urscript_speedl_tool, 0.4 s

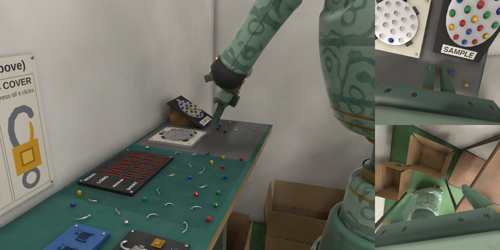R 646 239 1240, 0 100 0, 97 0 22, 110. L 98 351 1120, -35 93 14, 39 1 92, 14. Base. Camera 392, 0 31 95, 100 1 0

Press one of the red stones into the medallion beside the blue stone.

speedl(in_tool([0.000, 0.000, 0.000, 0.00, 0.00, 0.00]), a=5) # right
rq_move(0) # right
speedl(in_tool([-0.009, 0.016, 0.008, 0.00, 0.00, 0.00]), a=5) # left
rq_move(223) # left
set_base([0.000, 0.000, 0.000])
